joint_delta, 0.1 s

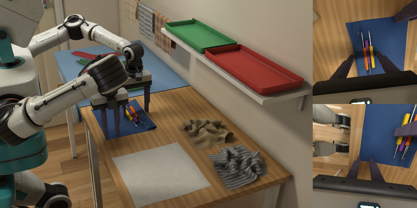R joints 123 22 -117 114 -66 67 -10, 370 -69 806, 0 0 -100, 100 0 0, 32. L joints 107 12 -107 78 -71 81 -28, 504 38 806, 0 0 -100, -100 0 0, 87. Torso joints 197. Base. Camera 96 -1138 1554, 34 80 -50, 92 -39 0

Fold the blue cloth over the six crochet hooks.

R501500501500501501500500 L494500496503495492502500 B500500500
